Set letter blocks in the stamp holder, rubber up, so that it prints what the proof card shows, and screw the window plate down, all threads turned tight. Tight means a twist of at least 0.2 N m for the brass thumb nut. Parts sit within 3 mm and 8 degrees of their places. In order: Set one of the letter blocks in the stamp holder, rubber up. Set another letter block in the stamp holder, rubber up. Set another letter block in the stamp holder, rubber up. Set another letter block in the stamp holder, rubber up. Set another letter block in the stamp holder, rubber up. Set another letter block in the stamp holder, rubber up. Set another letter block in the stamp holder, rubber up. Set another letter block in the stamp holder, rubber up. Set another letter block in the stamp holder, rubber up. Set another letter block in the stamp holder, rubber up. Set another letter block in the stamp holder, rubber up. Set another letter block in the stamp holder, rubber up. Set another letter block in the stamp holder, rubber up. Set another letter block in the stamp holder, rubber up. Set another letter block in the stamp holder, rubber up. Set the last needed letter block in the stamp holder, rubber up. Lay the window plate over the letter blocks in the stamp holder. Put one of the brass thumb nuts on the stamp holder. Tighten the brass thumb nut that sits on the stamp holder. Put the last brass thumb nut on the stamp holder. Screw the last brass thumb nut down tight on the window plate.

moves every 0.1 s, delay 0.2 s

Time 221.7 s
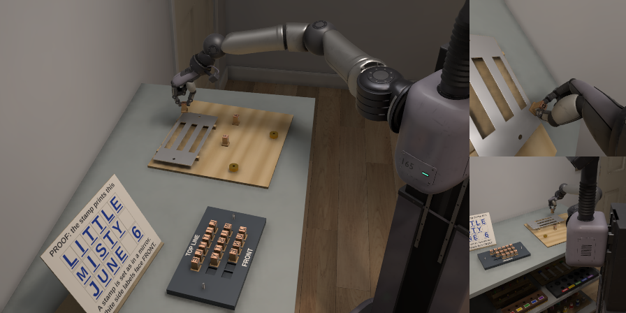C537 R464710592500600500400500499003t512528604i514550605m506537554r492534549e560651585

R489499422499502500500
R494499423499503500500
R498499423499503501500t502512496r500501499
R501499423500504501500
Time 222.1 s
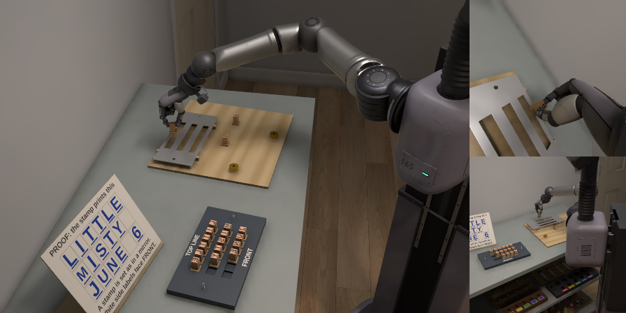C537 R460710565501600500400501502004t512528604i514550605m506538553r492535548e554648582

R505499423500504500500
R510499423500504500500
R514499424499504500500
R517498424499504500500
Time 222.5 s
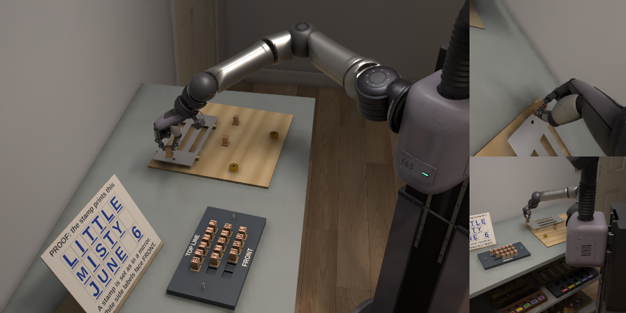C537 R460710541500600500400500506004t513528604i514550605m506538552r492536547e548650579

R520498425500505500500
R524499426500505500500
R527499428500505500500
R530499429500505500500
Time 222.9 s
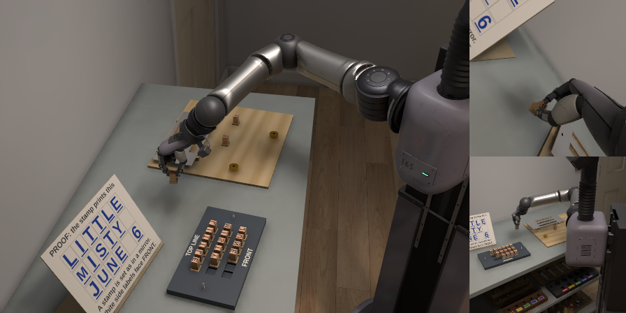C537 R468710510500600500401500512004t513528604i514550605m506538552r492536547e535656569

R532499430500505500500
R534499430500505500500e471516450
R536499432500505500500e474517446
R539500433500506500500e478517442
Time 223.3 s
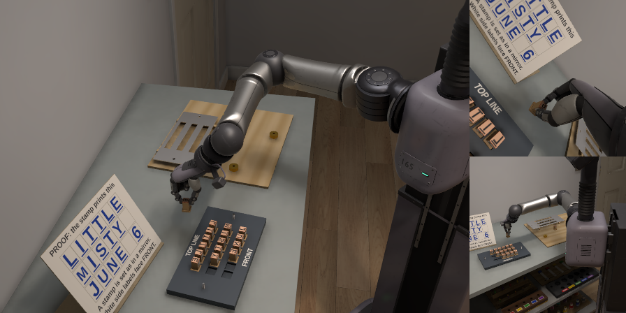C537 R478709485500600500402500518004t513528604i514550605m506538552r492536547e524660553

R541500435500506500500e481510438
R541499437500505500500e485499436
R536503446500504500500e490491441
R527510458500503500500e494486454
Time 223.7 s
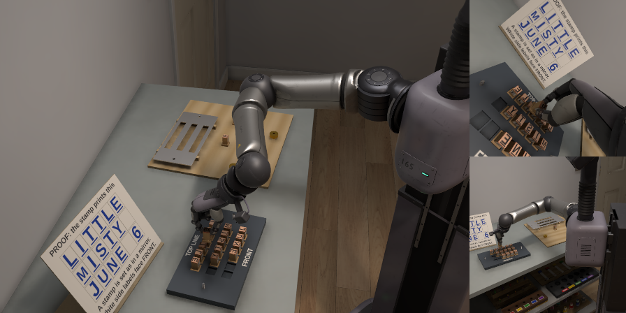C537 R491710464500600500403500525004t513528604i514550605m506538552r492536547e518665537

R517516474500502500500e498489467
R509518488e499493484
R504514496500501500500
R502509499
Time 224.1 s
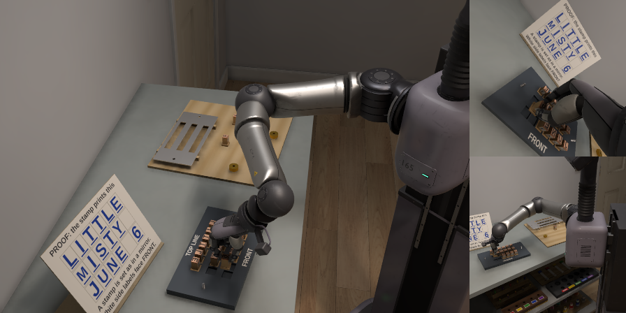C537 R499714450500600500404500528004t513528604i514550605m506538552r492536547e516661519

R501503500
hold
hold
hold
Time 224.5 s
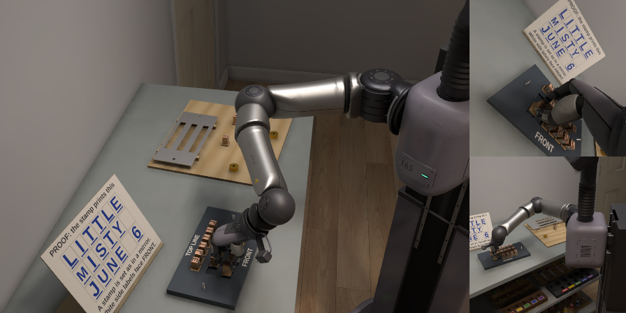C537 R500717450500600500404500529004t513528604i514550605m506538552r492536547e516661517

hold
hold
hold
R502499501
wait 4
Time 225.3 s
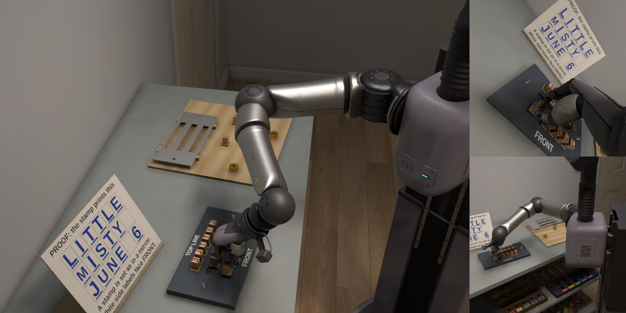C537 R500717450500600500404500529004t513528604i514550605m506538552r492536547e516661518

R501501500500502502500
R501504500501503503500
R501506500501503502500
R501507500
R501507500
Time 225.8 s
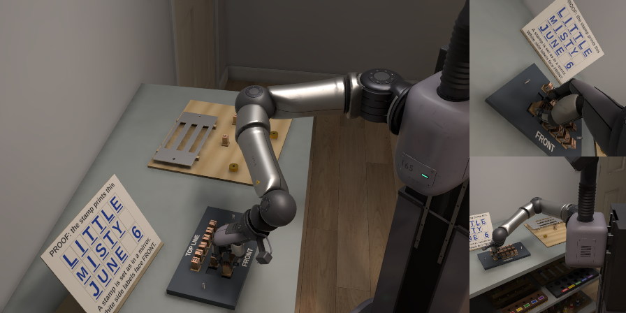C537 R500718450498600501405498531004t513528604i514550605m506538552r492536547e516661517

R502506500
R502504500
R501503499
R501501499
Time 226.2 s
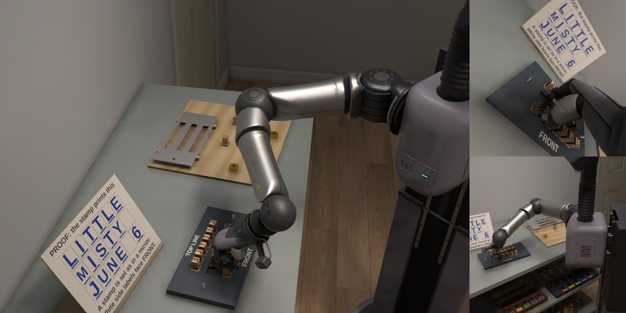C537 R500721450498600501405498532004t513528604i514550605m506538552r492536547e516662516

hold
hold
Rt501506498i500494498
R501498500t499500500i500499500
R501491500500500499500t500499500i500501500
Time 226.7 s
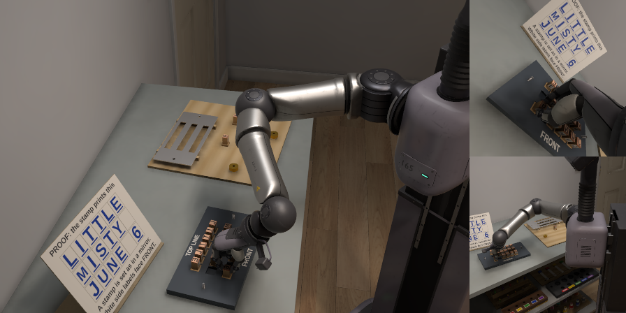C537 R500721450498600501405498532004t513528604i514550605m506538552r492536547e516662516

R501483500t500498500i500503500
R501477500499500499500t500498500
R501476500499500499500
R501483500i500502500m500499502r500499502
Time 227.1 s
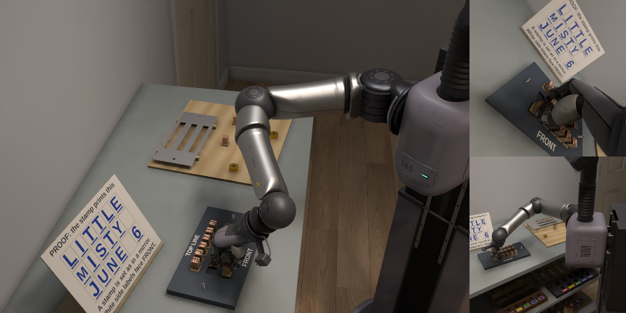C537 R500718450499600501405499532007t512525604i513553605m506538552r492536547e516661517

Rt501499500i500502500m500500504r500499504
Rt501498500m500499507r500498505
Rm500499506r500499505
Rr500500504
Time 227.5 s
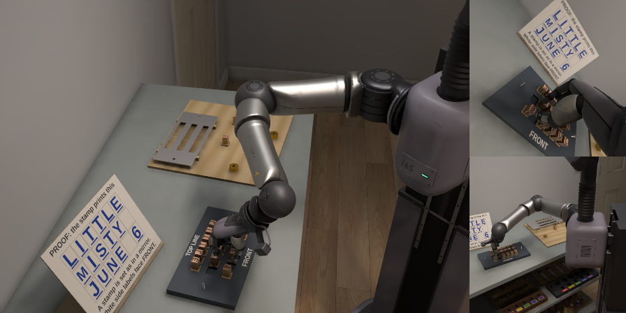C537 R500712450500600500405500532010t513524604i513555605m506538555r492535550e515658518

Ri500501500m500500501
Rt499496501i500505501m499500503r500500501
Rt499487502i501514502m499503519
Rt500476501i504525501m498521538
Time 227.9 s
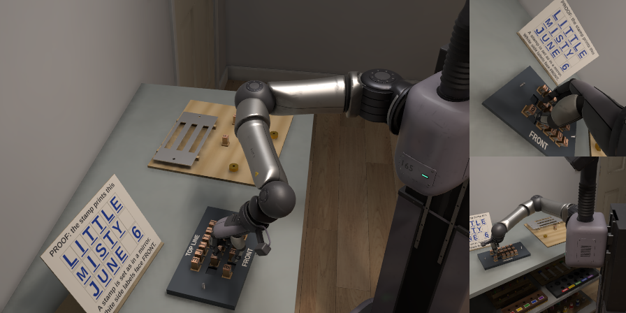C537 R500712450500600500405500532011t513522604i513556605m506536560r492534555e515658518

Rt500473499i504524499m499542540r500500501
Rt501479498i505518497m501548524
Rm502530506
Rt500496499m501516500
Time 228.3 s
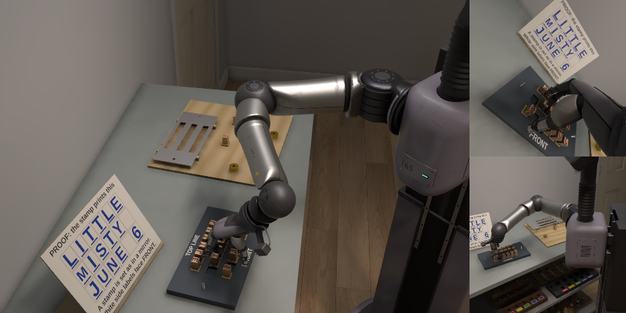C537 R500712450500600500405500532065t512496605i517583606m503565604r492534555e515658518

Rm500507499
Ri501501500m500504500
R500498501500499500500t500503501i501496501m500496500
R495494507500495500500t500511501i500488501m500488500e500499514
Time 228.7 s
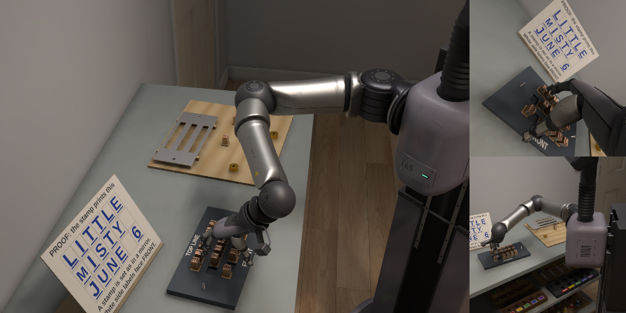C537 R500713450500600500405500532080t513490603i519589604m505589605r492534556e515658518

R488489517500488500500t500511501e501497529
R476484531500479501500t500502501i500500499m500499500e504492552
R467480544500471501500t500507501i500499500m500497500r500500498e512490570
R463479553500467501500t500500499i500501500m500499500r499500500e521492580
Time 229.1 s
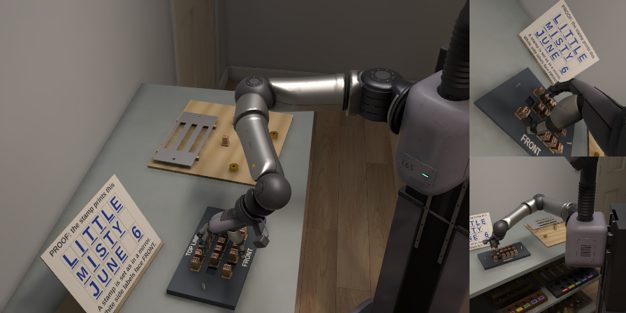C537 R495709456500600500402500519067t513499605i519578606m505579605r492534556e516657527

R463480557500465501500t500506500i500496500m500496500r500500499
R465483559500465502500t500508500i500495500m500495499r500500498
R466485561500465502500t500513500i500493500m500493499
R468488563500466502500t500497499i500501500m501500500r500500501
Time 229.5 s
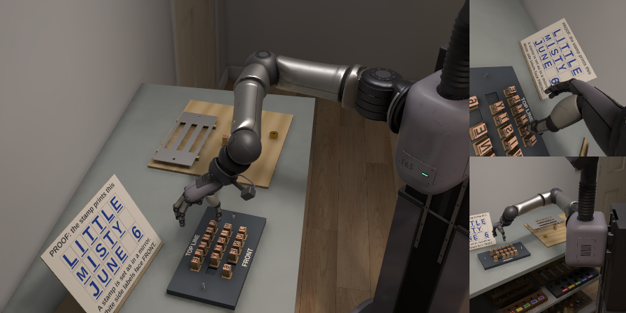C537 R483704473499600500402499483061t513503605i519577606m505577605r492534555e521655548

R470491565499466501500m500503501
R474496567499468501500
R477499568499469502500m500502500r500500501
R480503569500471502500t500499500
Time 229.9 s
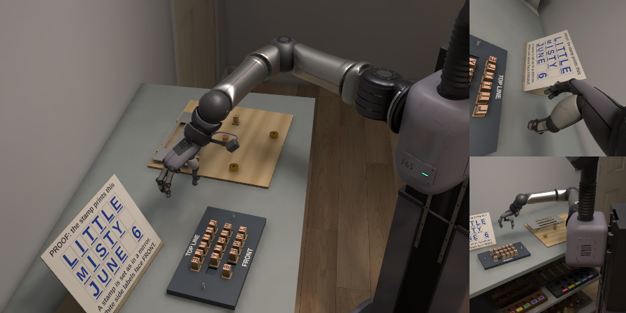C537 R472700496499600498417498444059t513504605i520576606m505576605r492534555e535655568

R484506569500472502500
R488510569499474501500
R492514569499476501500
R496517567499478501500
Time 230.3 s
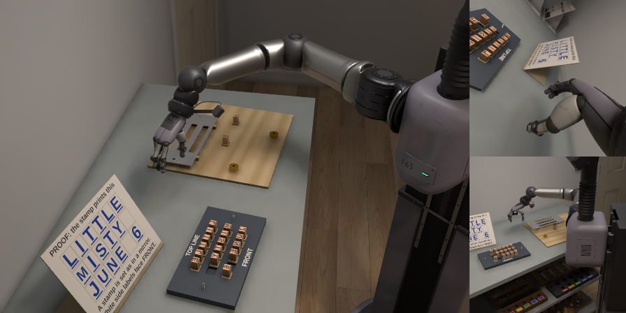C537 R465702521498600497442497419062t513502605i520577606m505577605r492534555e543656575

R499520564499480501500
R501520556500484501500
R502520546500488501500
R502519529501492501500
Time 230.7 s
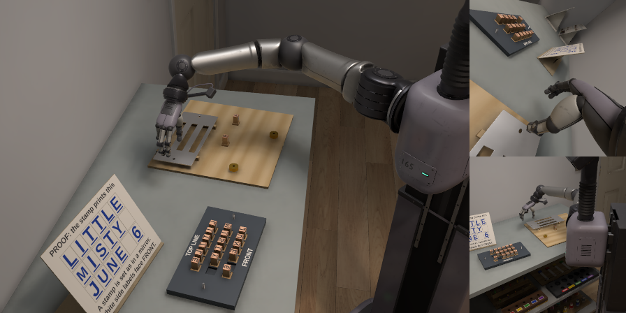C537 R463708545499600495465495407062t513502605i520577606m505577605r492534555e543657575

R501518514
R501512504
R501506500
R501501499500500500500
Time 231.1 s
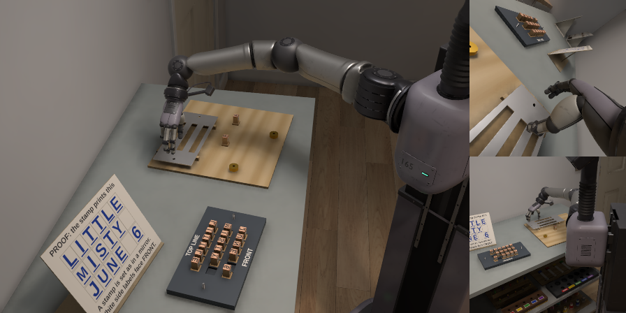C537 R463715555498600495474495404062t513502605i520577606m505577605r492534555e539657572

R501500499
hold
hold
hold
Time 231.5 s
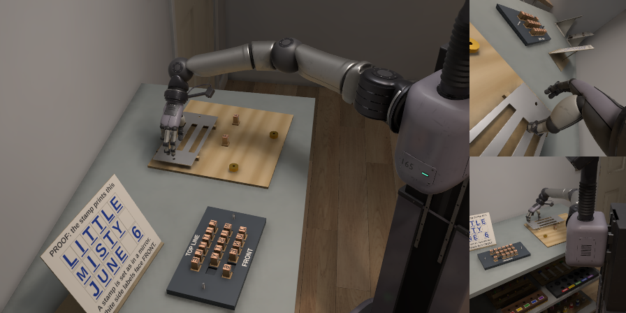C537 R463716556498600495474495404062t513502605i520577606m505577605r492534555e539658572

hold
hold
R501499498
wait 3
R500506499
R500512499
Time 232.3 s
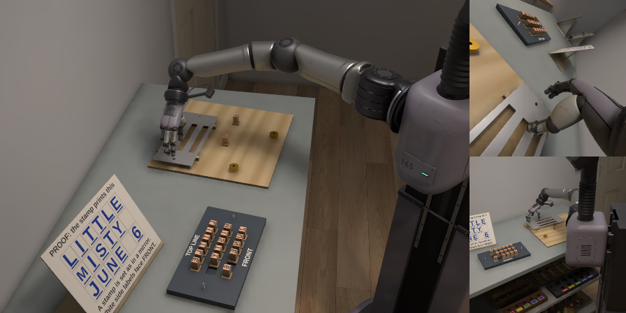C537 R463716555498600495474495404062t513502605i520577606m505577605r492534555e539658572

R499516496
R499514494
R498509489
R496503484
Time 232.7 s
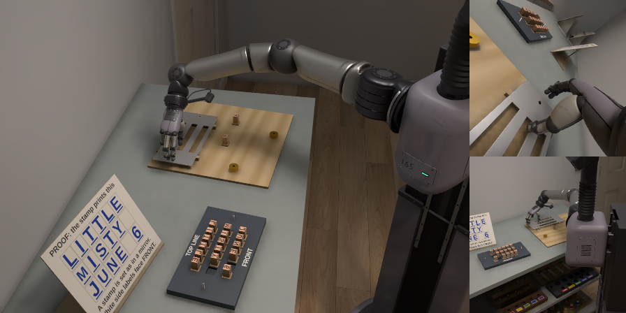C537 R463721555499600495474495404062t513502605i520577606m505577605r492534555e537658570

R495500478
R495499476
R496499478
R497499484
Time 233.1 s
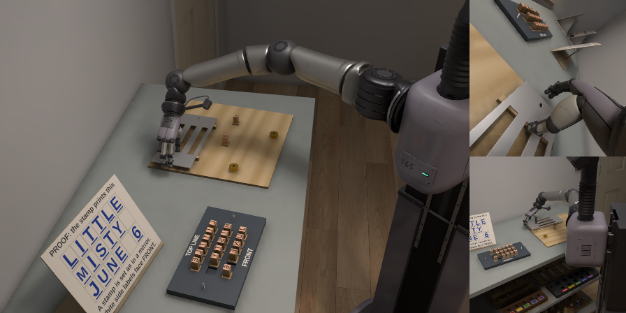C537 R461722549498600495474495404063t513501605i520577606m505577605r492534555e536658569

R498499490t500501500
hold
hold
hold
